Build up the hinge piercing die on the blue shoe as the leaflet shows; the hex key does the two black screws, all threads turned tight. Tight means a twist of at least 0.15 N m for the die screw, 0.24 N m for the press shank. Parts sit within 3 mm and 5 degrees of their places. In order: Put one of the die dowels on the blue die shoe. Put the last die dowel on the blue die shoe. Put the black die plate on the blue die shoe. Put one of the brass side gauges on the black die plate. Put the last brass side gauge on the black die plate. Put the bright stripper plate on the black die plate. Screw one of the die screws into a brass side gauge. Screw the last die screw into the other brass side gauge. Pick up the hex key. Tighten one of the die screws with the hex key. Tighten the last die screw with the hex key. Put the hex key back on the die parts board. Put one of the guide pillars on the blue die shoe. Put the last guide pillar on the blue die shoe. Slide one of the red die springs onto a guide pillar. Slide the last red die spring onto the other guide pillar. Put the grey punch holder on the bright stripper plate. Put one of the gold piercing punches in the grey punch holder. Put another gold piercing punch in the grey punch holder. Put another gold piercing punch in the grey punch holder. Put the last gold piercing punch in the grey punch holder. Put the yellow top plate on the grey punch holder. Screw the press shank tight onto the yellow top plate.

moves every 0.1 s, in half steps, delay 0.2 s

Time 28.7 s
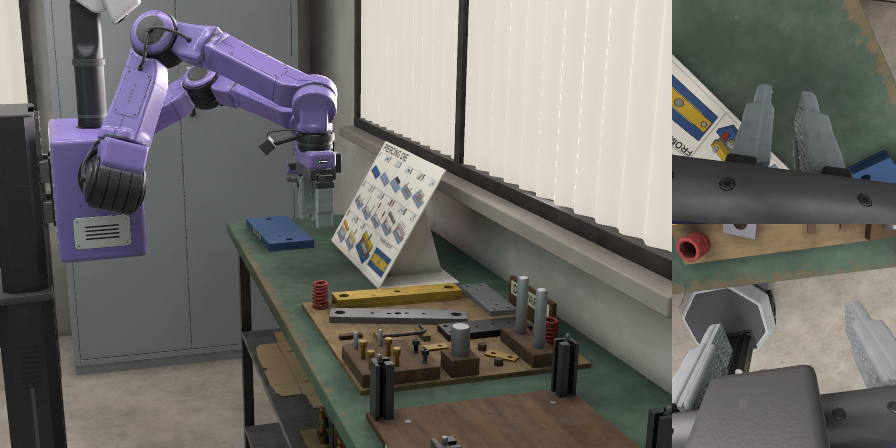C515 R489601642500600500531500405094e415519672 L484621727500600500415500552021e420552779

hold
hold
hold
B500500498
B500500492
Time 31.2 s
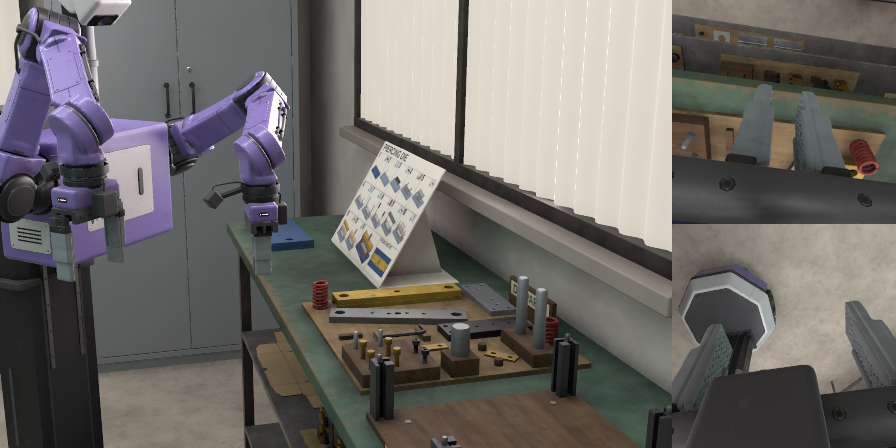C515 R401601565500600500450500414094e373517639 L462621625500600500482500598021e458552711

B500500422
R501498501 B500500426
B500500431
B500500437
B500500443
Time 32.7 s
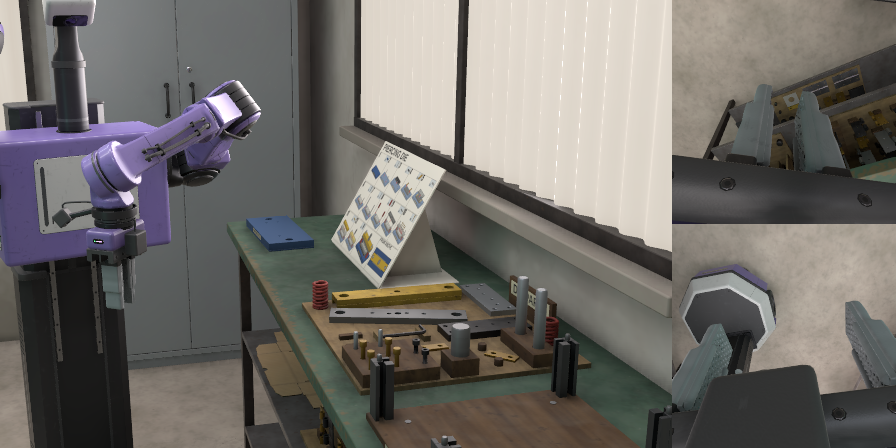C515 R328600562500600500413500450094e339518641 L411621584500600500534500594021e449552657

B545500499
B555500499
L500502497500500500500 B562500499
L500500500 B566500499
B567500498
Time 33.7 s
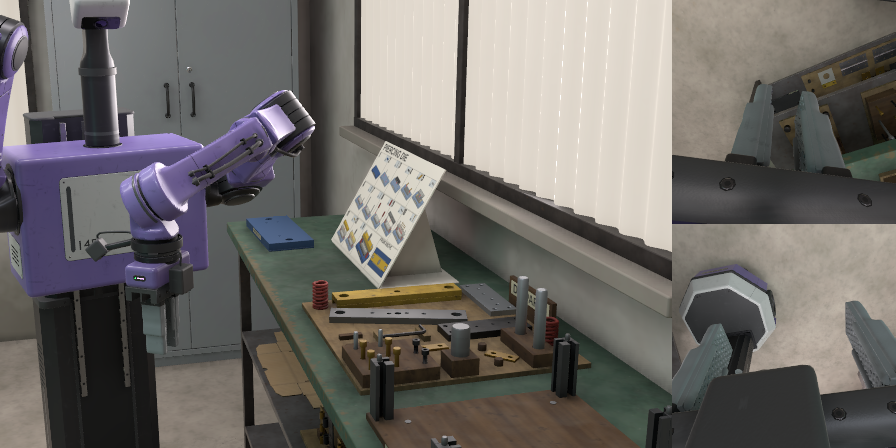C515 R355601515500600500413500451094e365518596 L437621536500600500534500594021e475551612

B524500500
R497498506 B511500500
B503500505
B499500514
B499500525
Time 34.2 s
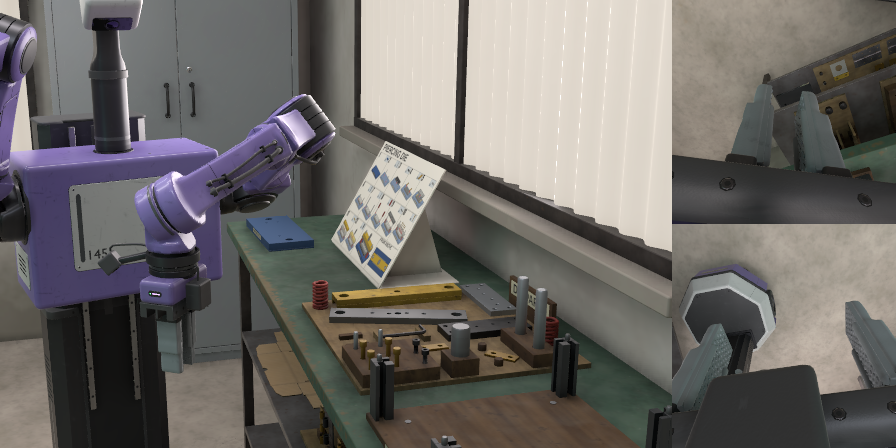C515 R362601502500600500413500451094e373518581 L444621524500600500535500594021e483551597

R504500499 L504502499 B500500536
B500500547
R504500499 L504500502 B500500556
B500500563
R503498503 L501498504 B500500570
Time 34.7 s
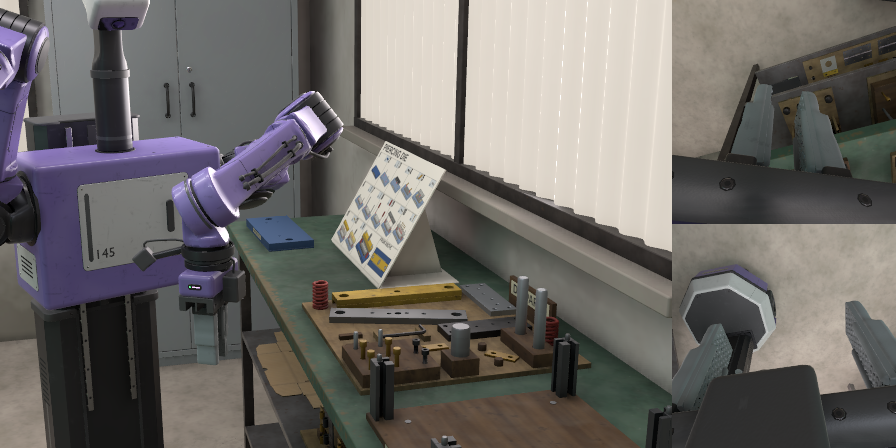C515 R378601500500600500419500441094e378518580 L457621531500600500523500597021e487551606

B500500576
B500500580
B500500583
L501500501500498500500 B500500585
B500500585
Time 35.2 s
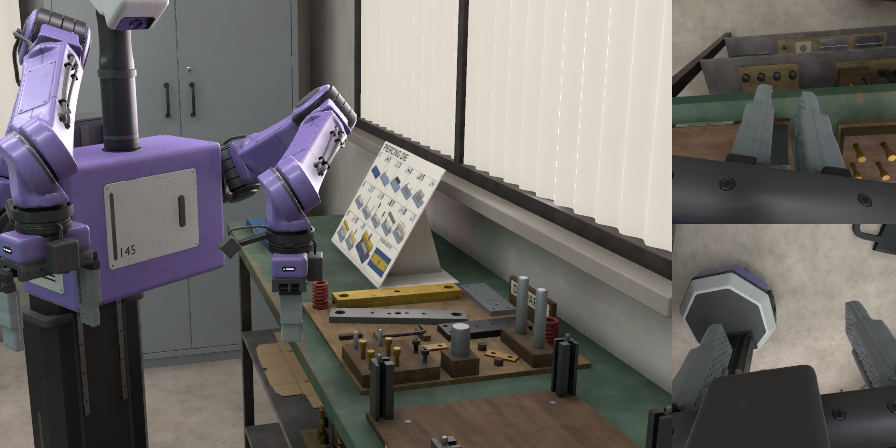C515 R415601501500600500437500422094e394518578 L484621551500600500497500600021e493551631

B500500583
B500500579
B500500575
L497498500 B500500569
B500500562
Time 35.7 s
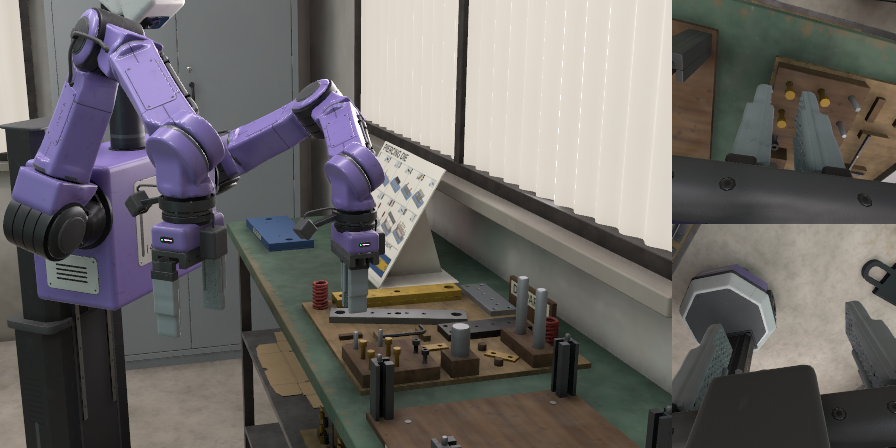C515 R455601513500600500462500407094e413518581 L506621582500600500467500595021e491551660

B500500553
R499500499 L499500499 B500500544
B500500534
R497500497 L499500496500502500500 B500500523
B500500512
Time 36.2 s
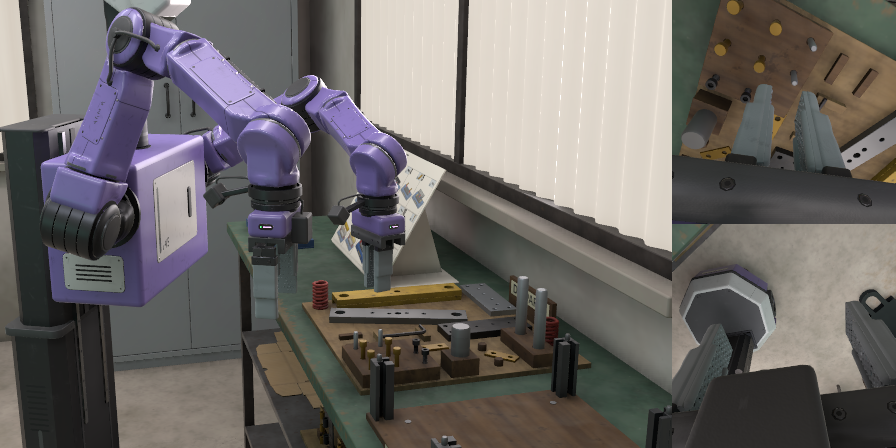C515 R479600528500600500481500402094e425518586 L515621605500600500450500586021e485551681

R497500497
R497500497
hold
L500500500
hold
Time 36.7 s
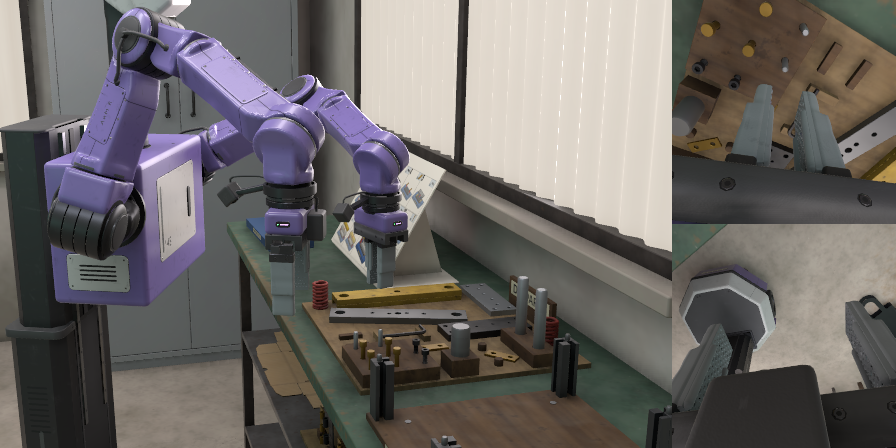C515 R482601530500600500485500401094e428518588 L516621608500600500447500585021e483552684

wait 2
Le512520508
Le522540515
Le529556520
Le530564518
Le528566515
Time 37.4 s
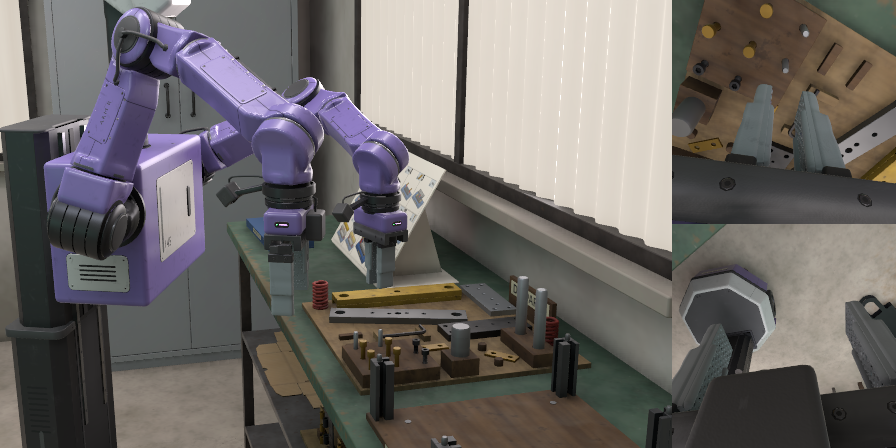C515 R482600530500600500484500401094e427518588 L516621608500600500448500585021e485554685

Le522562509
hold
hold
hold
hold
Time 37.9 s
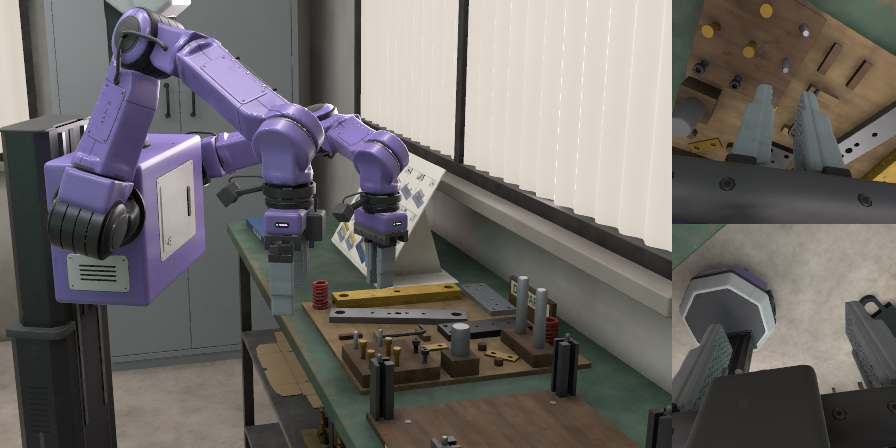C515 R482601530500600500485500401094e427518588 L516621608500600500448500585021e490566688

hold
L499520501
L500544503500498500500
L501576504500496500500
L503596506500496500500
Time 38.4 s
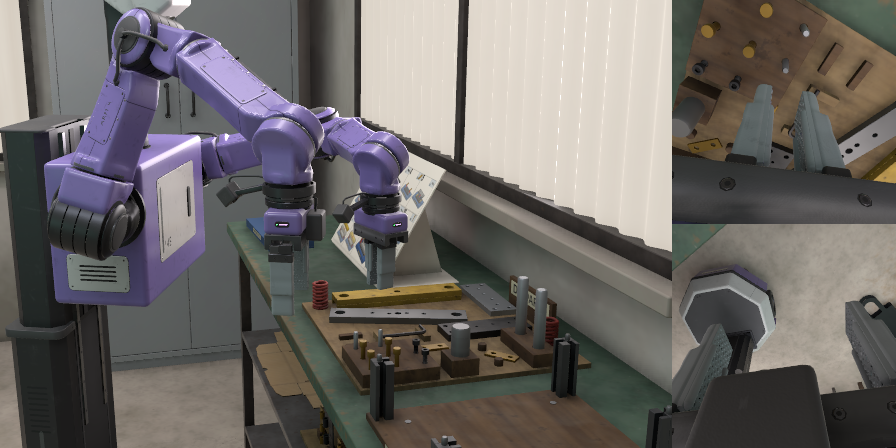C515 R482600530500600500485500401094e427518588 L516622608500600500448500585021e490567688

L503602506500496500500
L501596504
L500580503
L499560501
L500536500
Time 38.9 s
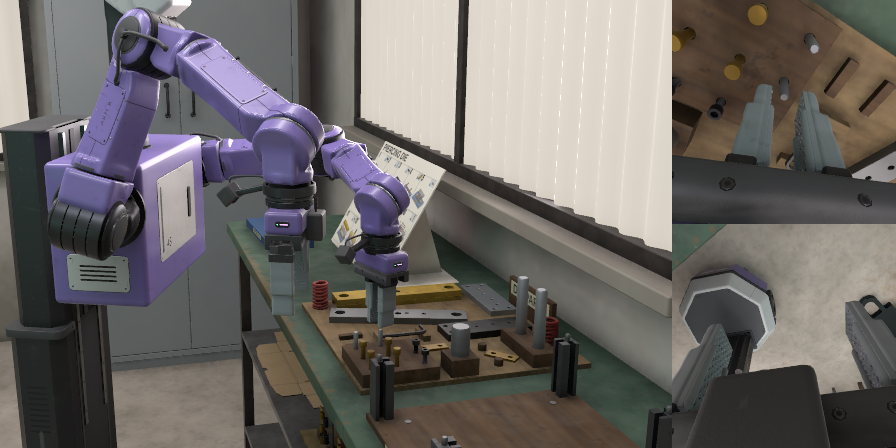C515 R482601530500600500485500401094e427518588 L517641609500600500445500584021e492576689

L500518500
hold
hold
hold
L500498500500498500479
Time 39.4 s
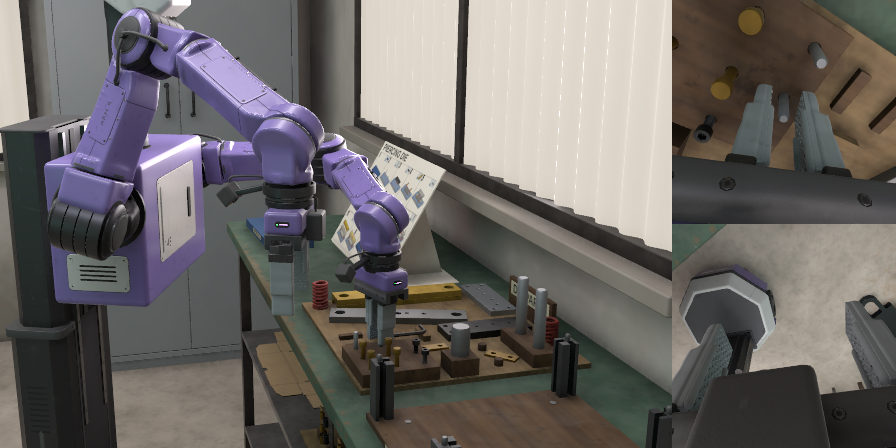C515 R482600530500600500485500401094e427518588 L517647609500600500445500584021e492580689

hold
hold
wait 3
L500486500
L500472500
L500456500
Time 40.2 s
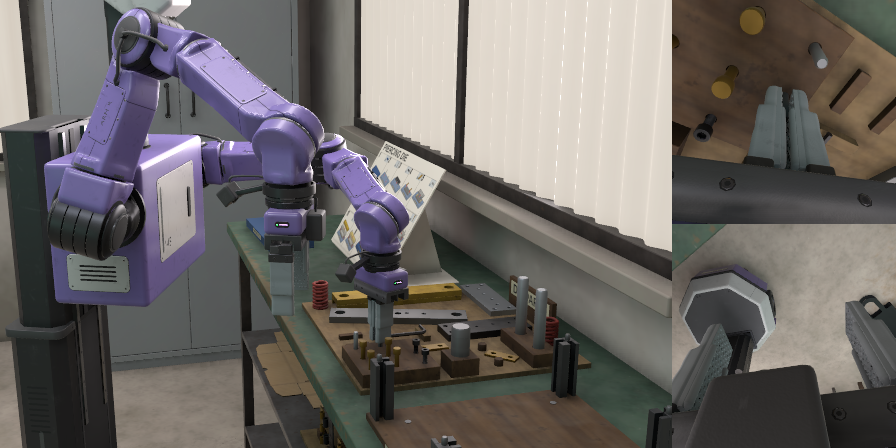C515 R482601530500600500485500401094e427518588 L517647609500600500445500583007e492580689

L499450501
L497446511
L495448524
L492458548500490500500e502480552
L489472573500478500500e503490579
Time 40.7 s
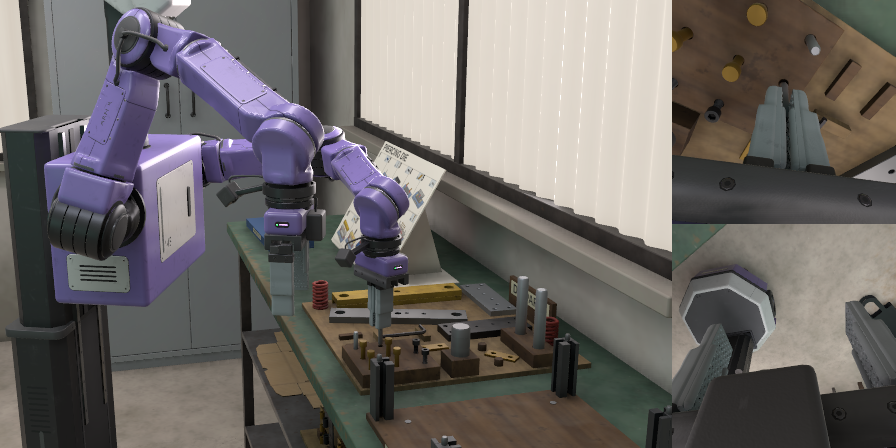C515 R482601530500600500485500401094e427518588 L517639609500600500445500583007e492576689

L484482607500466500500e500496609
L479486634501460501500e490498634
L476484653501456501500
L472486664501454501500
L471486666501454501500
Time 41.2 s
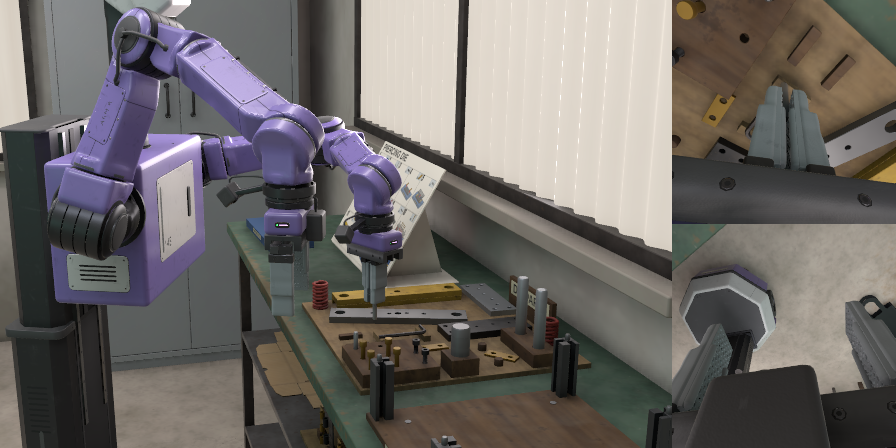C515 R482601530500600500485500401094e427518587 L514633625501600499433501574007e492573706

L471488669501454501500
L471488669503454503500
L469488670503452503500
L468490669501452501500
L465494668501452501500
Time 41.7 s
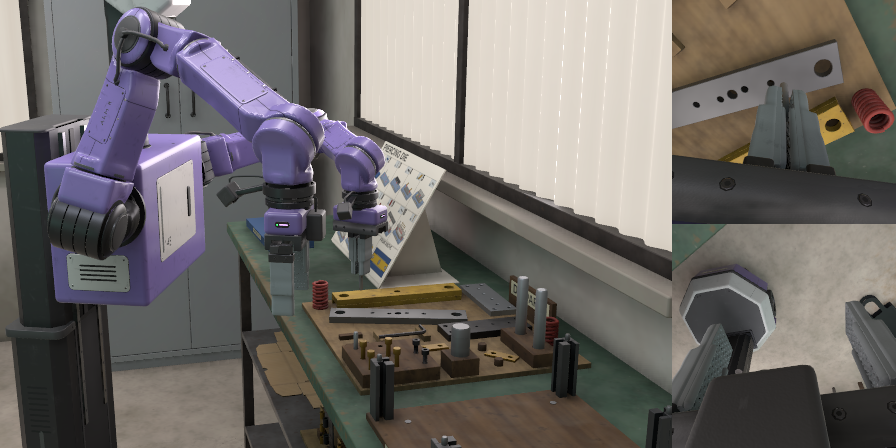C515 R482601530500600500485500401094e428518587 L509630658501600499413501550007e481573738

L464496667501452501500
L464500667503452503500
L464502667503452503500
L462504666501452501500
L463506660503454500500
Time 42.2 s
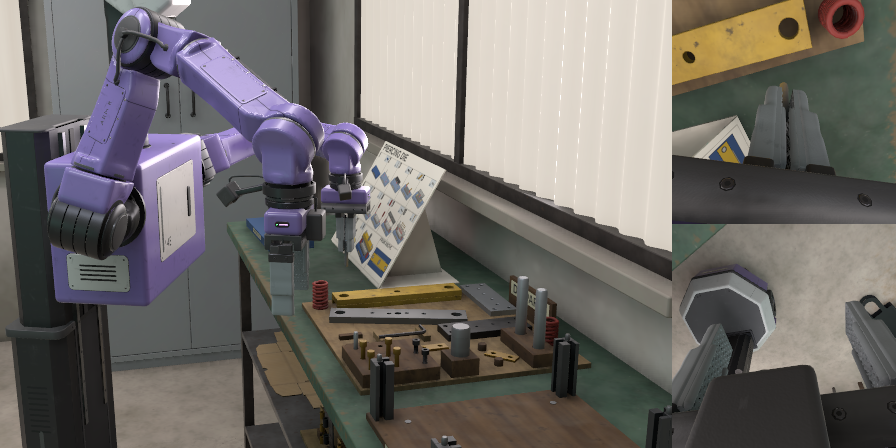C515 R482600530500600500485500401094e428518587 L503629692501600499402501519007e456577762

L463506651501456501500
L466508635503462503500e388542517
L470508621501466501500e402530506
L470508618504466502500e411522501
L467508626503464500500e407518496
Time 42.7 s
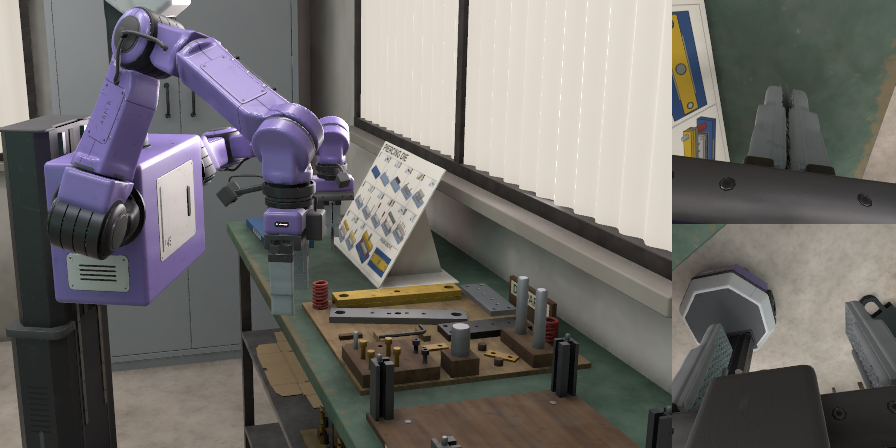C515 R482600530500600500485500401094e427518587 L495629723501600499401500488007e428589772

L462510641501460501500e410518491
L457512654501456501500
L454512662501452501500
L451512665501452501500
L450512666501452501500
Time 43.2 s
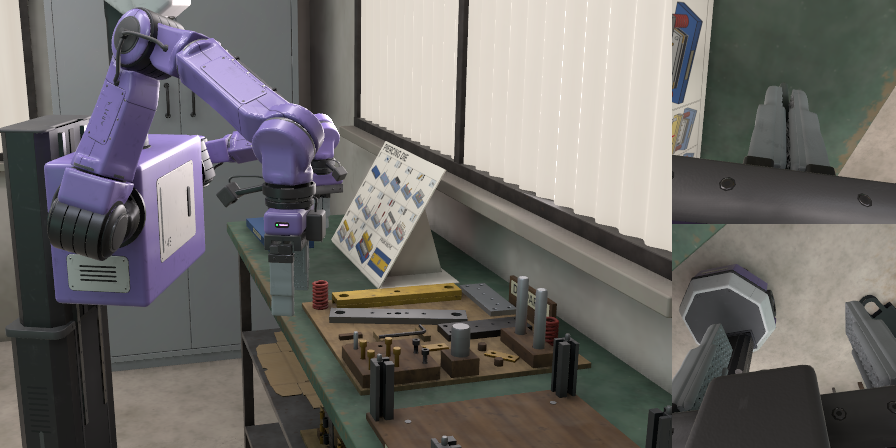C515 R482600530500600500484500401094e427518588 L489631749500600500407500463007e409593771

L448512665503452500500
L448512665503452500500
L445514665503452500500
L445514665501452501500
L442512665501452501500
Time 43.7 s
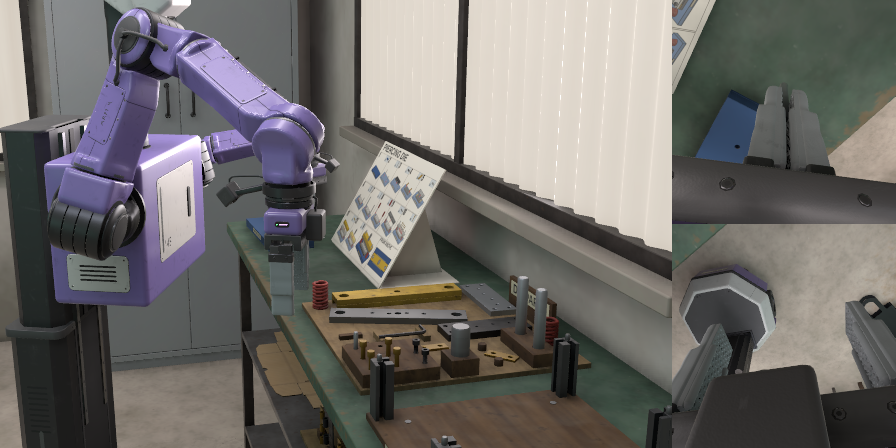C515 R482600530500600500485500401094e427518588 L479634781500600500425500434007e397594768

L442512665503452500500
L441512663503452500500
L444512661503452500500
L444512655503454500500
L451510638503458500500
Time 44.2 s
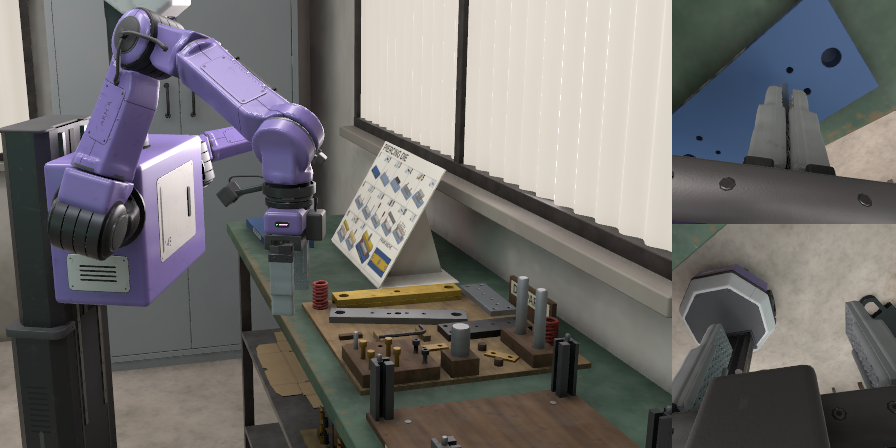C515 R482600530500600500485500401094e427518588 L468636814500600499450499413007e398593768

L457510619503464500500
L470516585503474500500
L481520556503484500500
L489518529
hold
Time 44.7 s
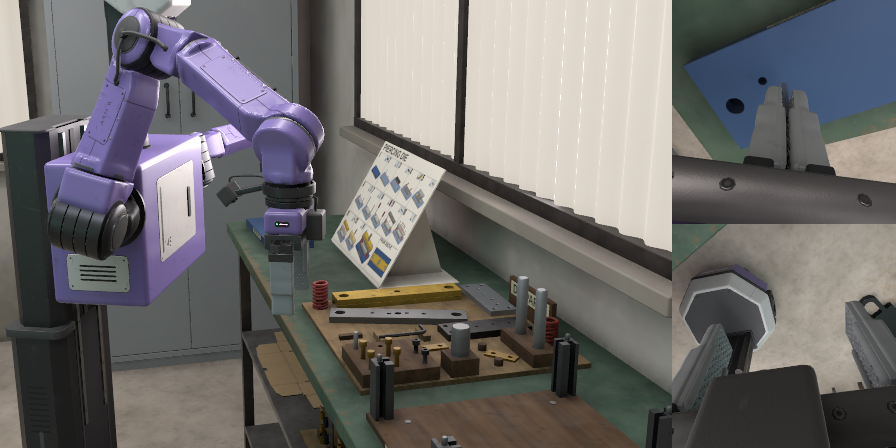C515 R482600530500600500485500401094e427518588 L458639840500600499476499403007e411591771

hold
hold
hold
L503502500
L504506502
L507510502499500501500
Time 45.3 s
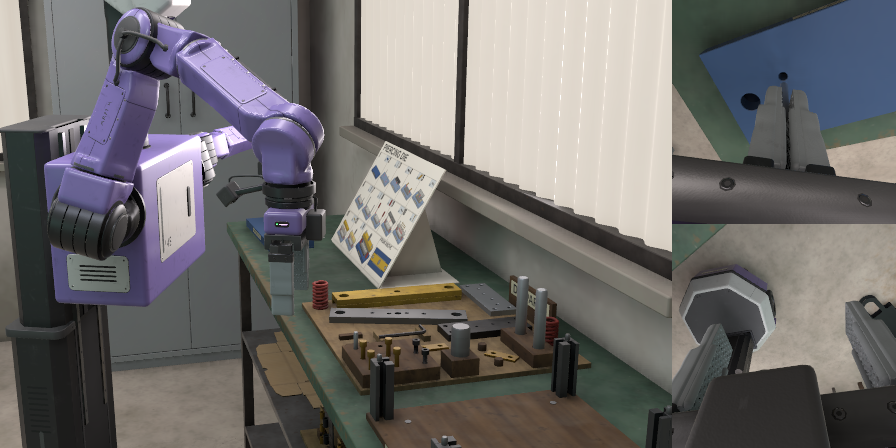C515 R482600530500600500485500401094e427518588 L457641844500600500479500402007e414591772

L507512502
L504512502
L501514501
L500512500
L499514499
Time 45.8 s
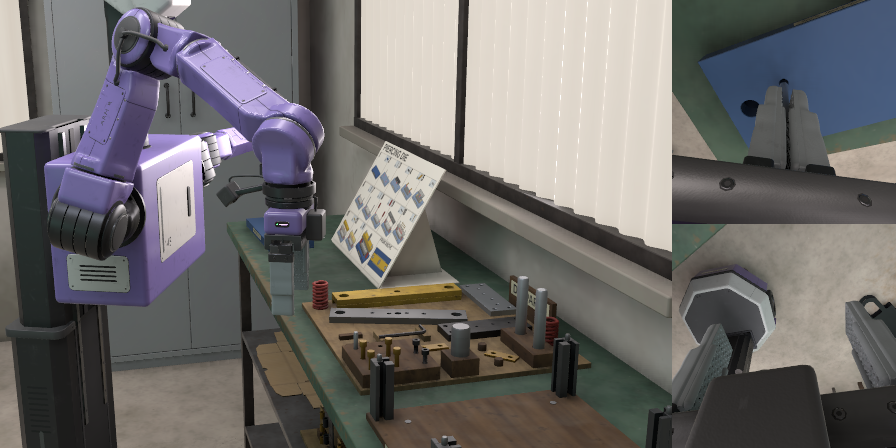C515 R482600530500600500485500401094e427518588 L458643844500600500479499402007e416591772

L499512499
L500514500
L500514500
L500514500
L500512500
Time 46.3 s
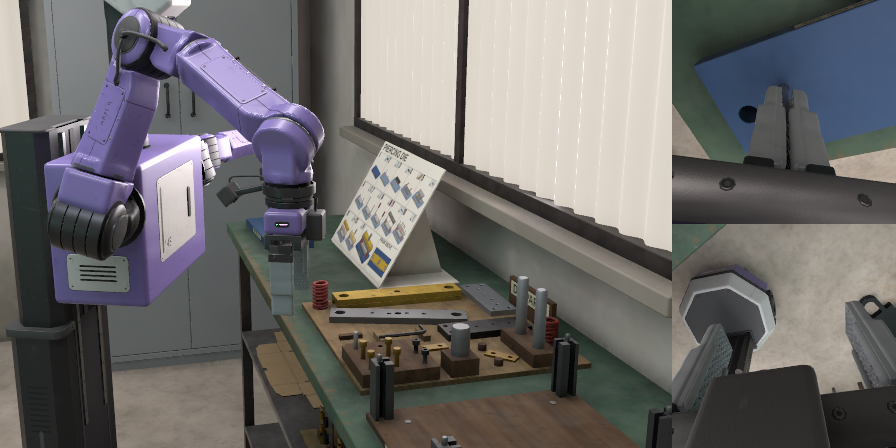C515 R482600530500600500485500401094e427518588 L458646844500600500479500402007e416592772

L500512500
L500512500
L500512500
hold
hold
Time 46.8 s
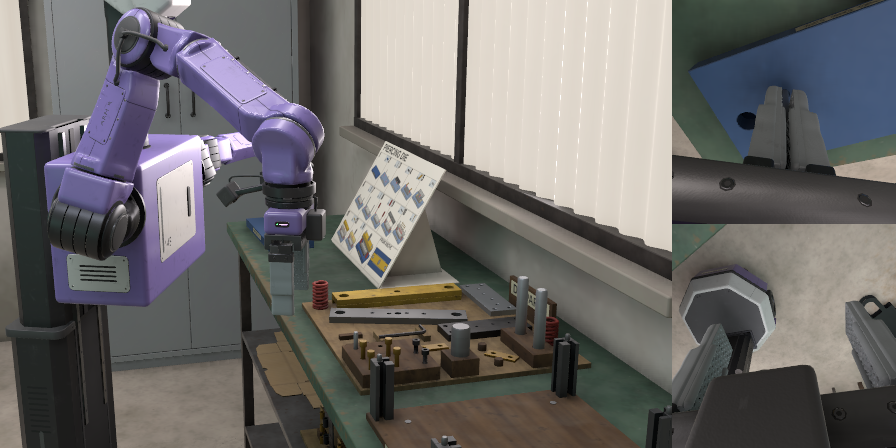C515 R482600530500600500485500401094e427518588 L458648844500600500479499402007e416593772

hold
L501502501
hold
L500502500500500500500
hold
hold
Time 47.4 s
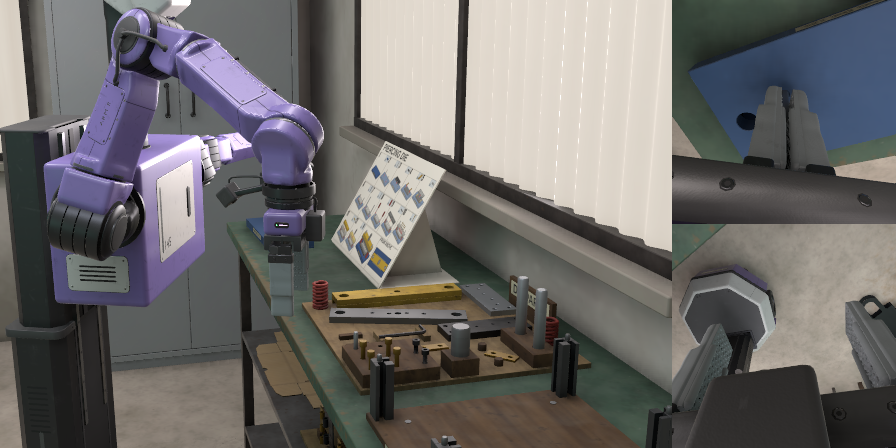C515 R482601530500600500485500401094e427518588 L458648844499600500479500402007e417593772

hold
L500502500500500500513
hold
hold
hold
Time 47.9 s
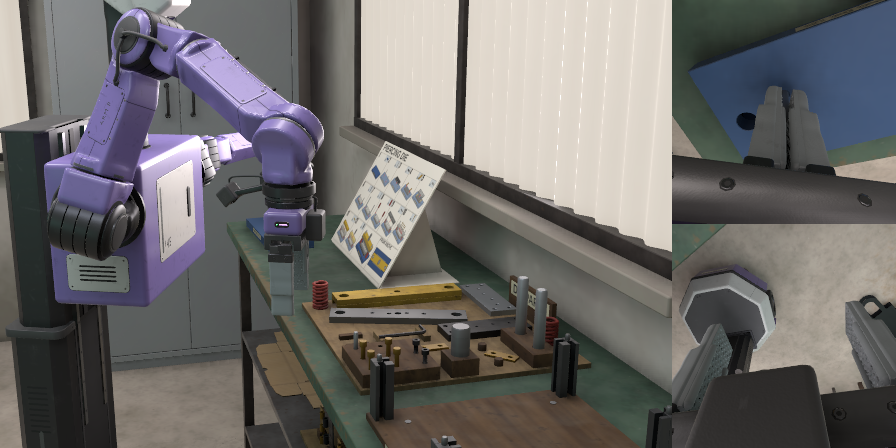C515 R482600530500600500484500401094e427518588 L458648844500600500479500402018e416593771

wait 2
L500490500
L500470500
L500452497
L505442487
L510448472500504500500
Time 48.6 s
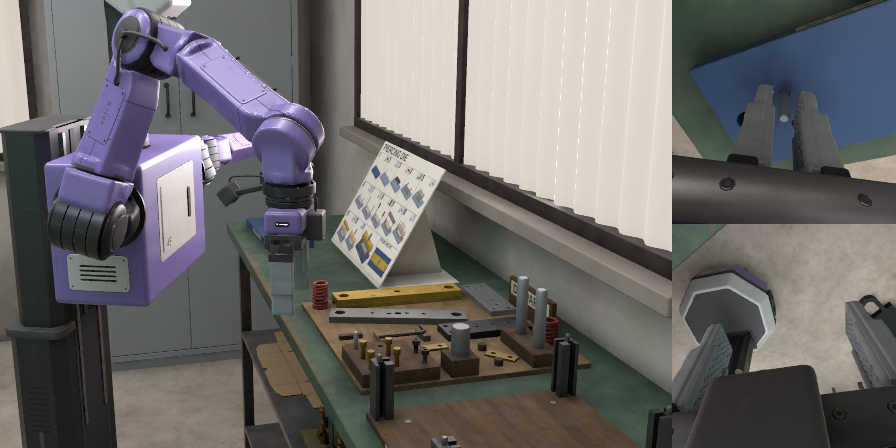C515 R482600530500600500484500401094e427518588 L458647844500600500479500402020e416592771

L519466450500514500500
L530482423499526501500
L540492393499536501500
L548496369499542501500
L554498352497546500500
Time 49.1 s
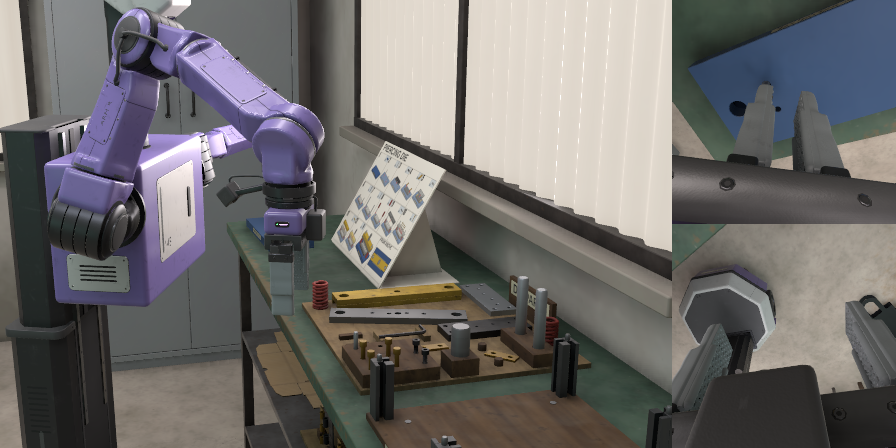C515 R482600530500600500485500401094e427518588 L461639838500600501473500404020e410591771

L559500342497546500500
L560500338497548500500
L559500337497548500500
L557500338497550500500
L556498337497548500500
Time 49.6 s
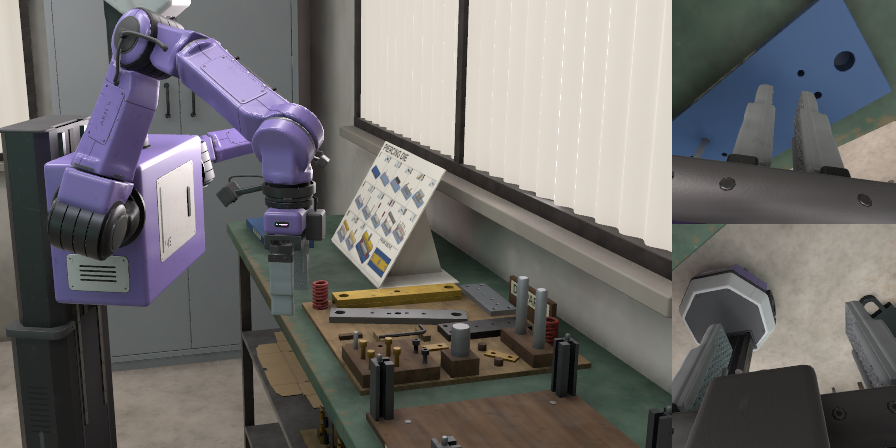C515 R482600530500600500484500401094e427518588 L471638810499600501446500416020e399594768

L553498337497548500500
L550500334497548500500
L548500333497550500500
L545500333497550500500
L543498335497548500500
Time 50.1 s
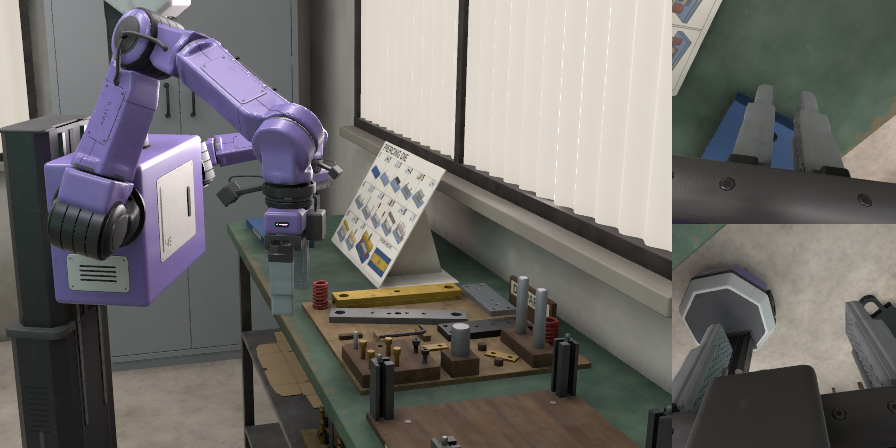C515 R482600530500600500485500401094e427518588 L482638777499600501421500439020e400594768

L540498337497546500500
L537498343497544500500
L533500356497542500500
L528498371497538500500
L525500376497536500500
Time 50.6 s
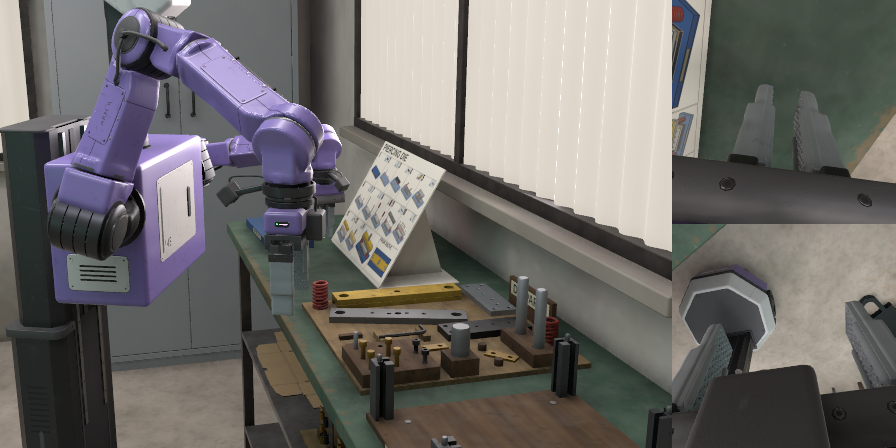C515 R482600530500600500485500401094e427518588 L491637745499600501405500468020e413593771

L525498371499538499500
L526498357499540499500
L526498343499544499500
L525500335497546500500
L524500331497546500500
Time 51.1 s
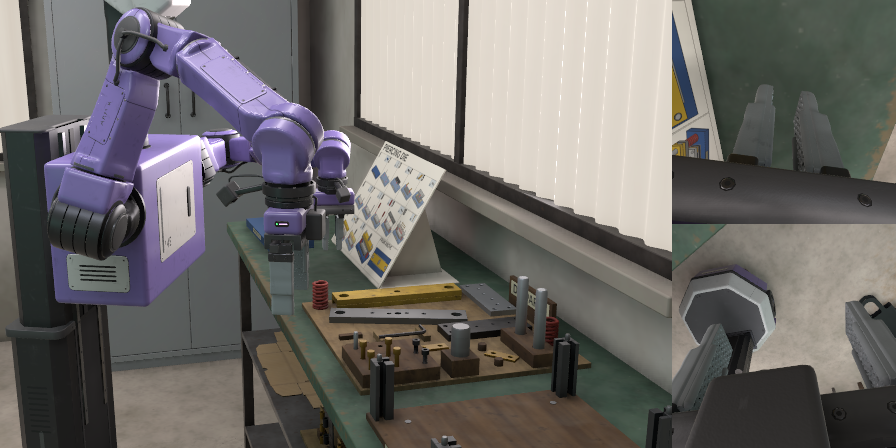C515 R482600530500600500485500401094e427518588 L496637719500600501400500494020e432587771

L521500331499546501500
L520500330497546500500e644454402
L517498327497548500500e636466388
L514500326497548500500e624476378
L511500326497546500500e611482367
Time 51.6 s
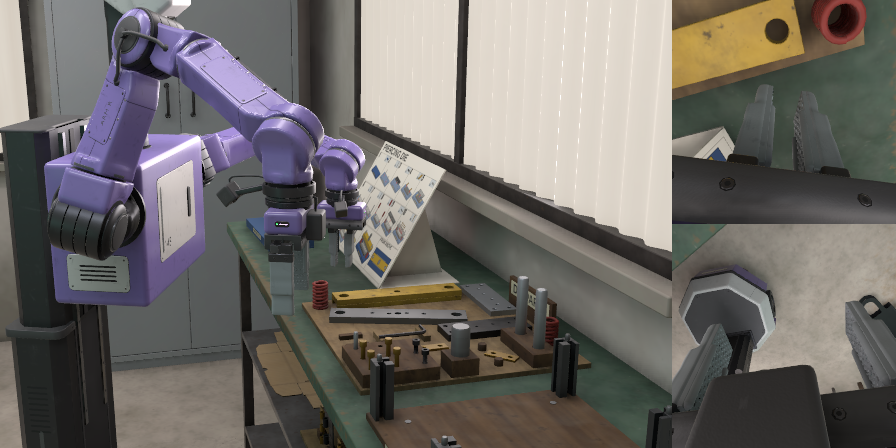C515 R482600530500600500485500401094e427518588 L501637686499600501403499525020e462576759

L511500326497546500500e598486358
L508500326497546500500e584492349
L508500326499546499500
L507500328497546497500
L507500328497546497500
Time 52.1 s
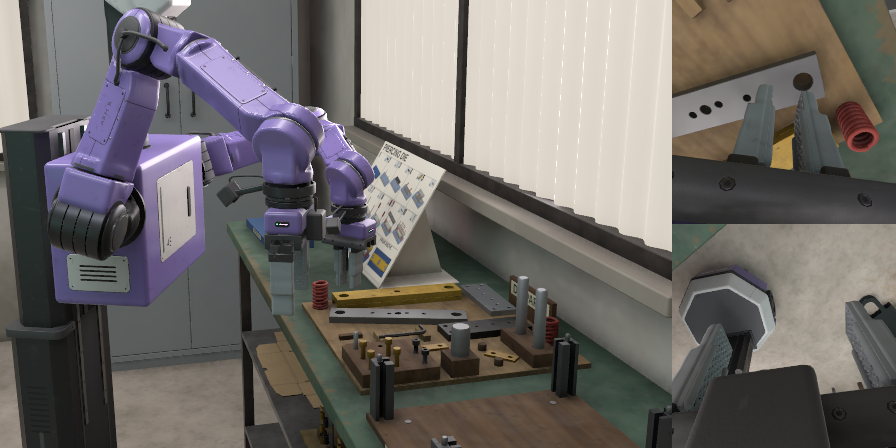C515 R482600530500600500485500401094e427518588 L504637652499600501416498555020e484572732

L505500335496544498500
L504500352497540500500
L503502377497532500500
L505510411499524499500
L502514443
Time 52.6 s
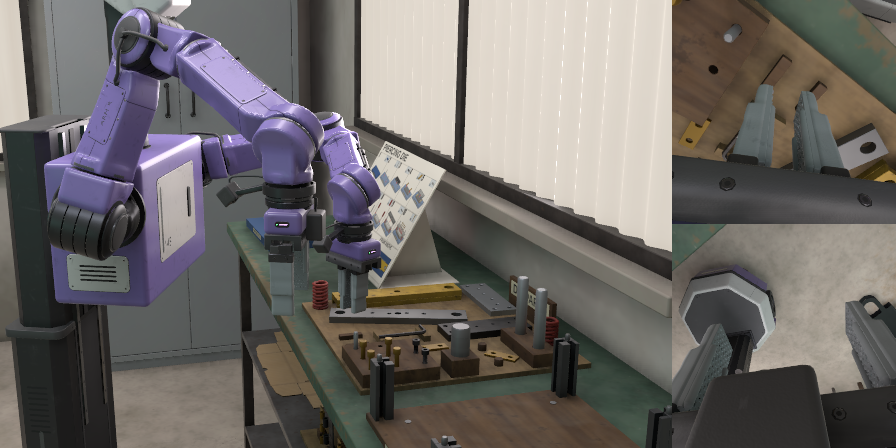C515 R482601530500600500484500401094e427518588 L505637619499600501437499578020e492571700

L503512470499508499500
hold
hold
hold
L501520499
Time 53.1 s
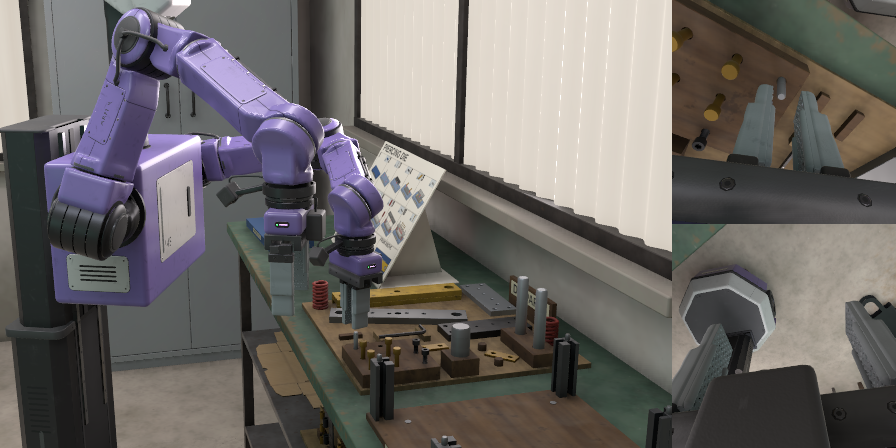C515 R482600530500600500485500401094e427518588 L506639607500600501446499584020e491572688

L503536497499500499500
L504548499
L501544499
L500530500
hold
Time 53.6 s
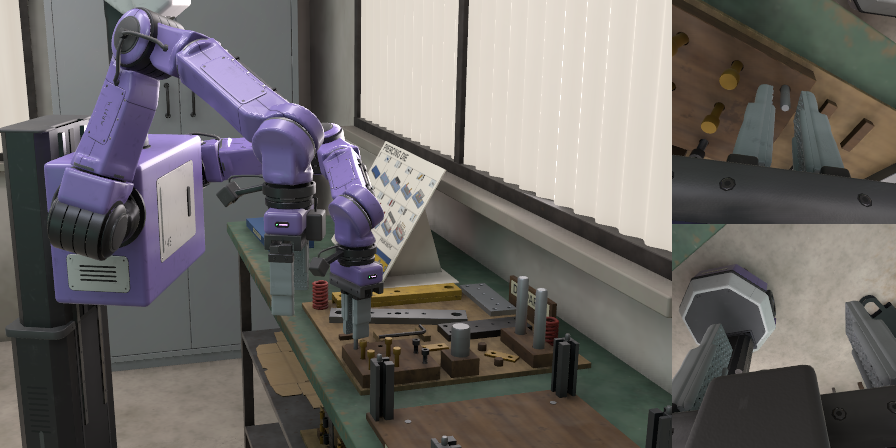C515 R482601530500600500485500401094e427518588 L506644606500600500446500584020e492575688

hold
hold
L500500500500500500480
hold
hold
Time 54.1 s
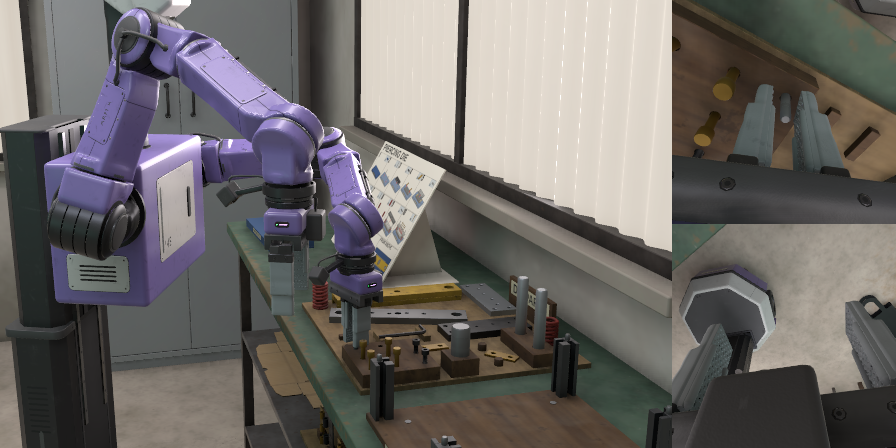C515 R482600530500600500485500401094e427518588 L506647606500600500446500584015e492577688

hold
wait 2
L500486500
L500472500
L500456500
L501450501
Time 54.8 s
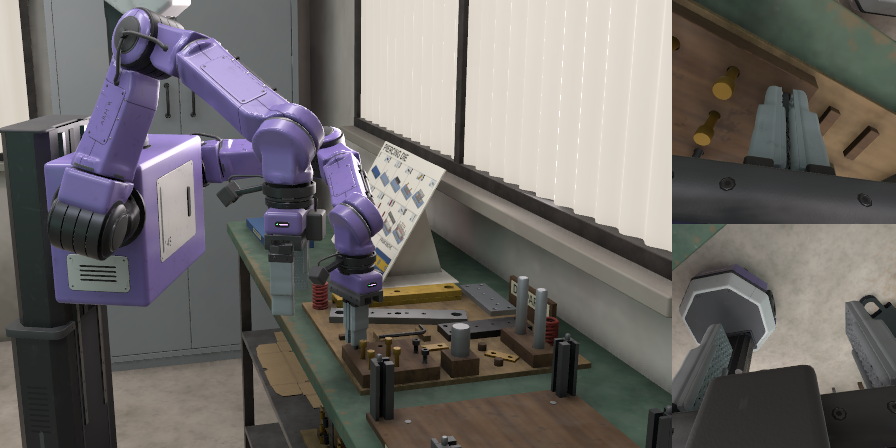C515 R482600530500600500485500401094e427518588 L506646606500600500446500584007e492577687

L500446508
L501446521500498500500
L500456547500490500500
L500470576500478500500
L500482609500470500500e501496608
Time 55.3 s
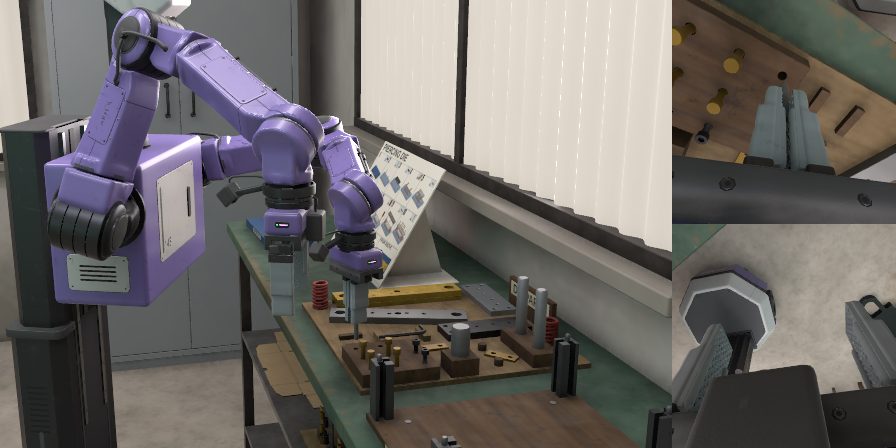C515 R482601530500600500484500401094e427518588 L506636608500600500446500584007e491571689

L500484633499464501500e493498631
L500484653500460503500
L498484663501458501500
L496486667501456501500
L495488668501456501500
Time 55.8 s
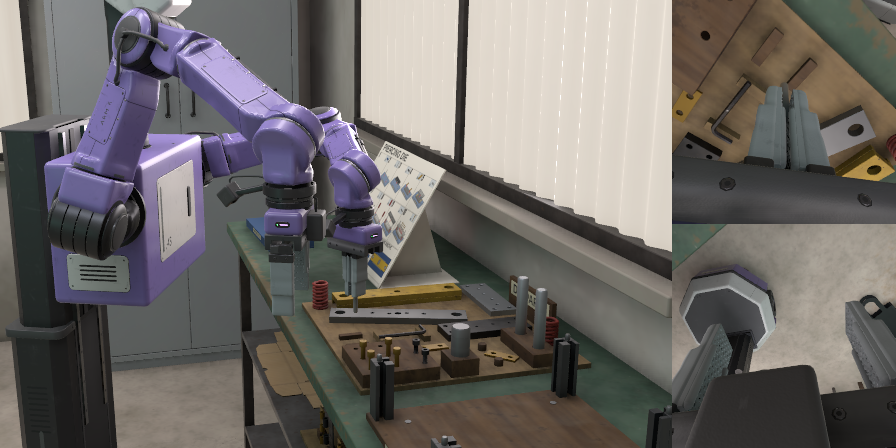C515 R482601530500600500485500401094e427518587 L506632631501600498429502570007e491569711

L492490668501456501500
L488492669501456501500
L485494669501456501500
L481498668501456501500
L478500668503456503500
